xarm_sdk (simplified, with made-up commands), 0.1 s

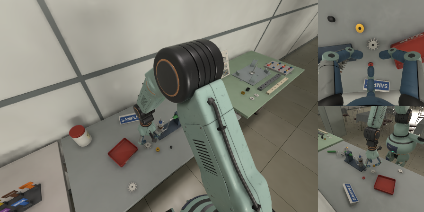R 426 111 83, 0 0 -100, 38 93 0, 42, tips 0 -29 132, 25 15 132, -25 14 133. Base. Camera 47 183 754, 65 -24 -73, -35 -94 0
arm.set_servo_cartesian([426.1, 111.2, 82.5, -179.8, -0.2, 157.9])
arm.set_gripper_position(250)
arm.move_thumb(0.0, -28.7, 132.3)
arm.move_index(24.7, 14.5, 132.4)
arm.move_middle(-25.5, 14.4, 132.6)
base.move(0.0, 0.0, 0.0)

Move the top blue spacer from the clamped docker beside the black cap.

arm.set_servo_cartesian([437.4, 90.0, 138.5, -179.8, -0.2, 153.4])
arm.set_gripper_position(210)
arm.move_thumb(0.0, -25.7, 132.3)
arm.move_index(20.7, 12.5, 132.4)
arm.move_middle(-21.5, 12.4, 132.6)
base.move(0.1, 0.0, 0.0)
